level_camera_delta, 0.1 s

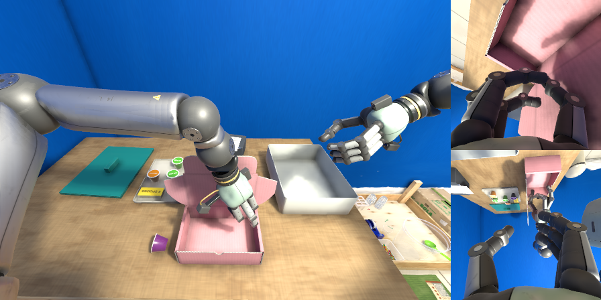R 260 250 370, -82 57 1, 0 1 -100, 42, tips 0 -31 145, 23 29 147, 0 29 147, -23 29 147. L 47 431 307, 29 96 5, -51 11 85, 57, tips 0 34 145, 23 18 116, 0 -41 147, -23 18 116. Base. Camera 556, 0 59 81, 100 0 0

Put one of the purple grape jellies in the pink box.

R500500500500500500501t500500500i500500500m500500500r500500500 L496500500500501499501t500500500i500500500m500499500r500500500 B500500500
